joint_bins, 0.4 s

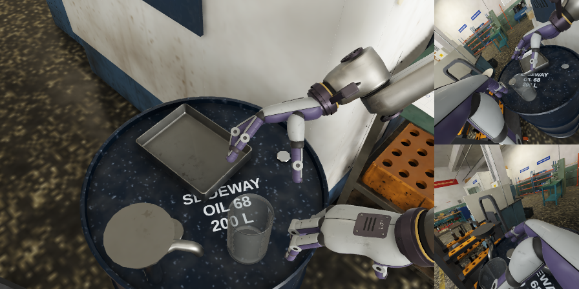R joints 17 4 126 -79 -24 104, 533 -292 218, 37 72 -59, 91 -42 5, 106, tips 16 -12 136, 28 115 137, 5 116 138, -18 116 134. L joints -52 27 92 -34 45 36, 453 -102 247, 0 0 -100, -86 51 0, 106, tips 17 12 136, 28 -115 137, 5 -116 138, -18 -116 134. Camera 650 124 822, -4 -62 -79, -100 8 -1

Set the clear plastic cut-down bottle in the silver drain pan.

133 138 124 118 112 145 255 128 128 128 128 128 128 128 128 128 128 128 128 128 128 128 128 128 128 255 128 128 128 128 128 128 128 128 128 128 128 128
